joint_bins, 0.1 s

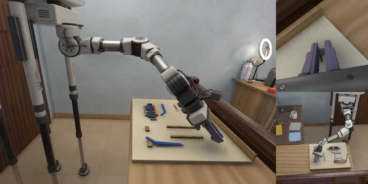R joints -11 95 108 80 128 48 -72, 919 -322 55, 68 -24 -69, -33 -94 1, 12. Torso joints 663. Base. Camera 677 -740 348, -9 93 -35, 99 12 6

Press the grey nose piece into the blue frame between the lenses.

121 134 128 143 131 135 116 0 128 128 128 128
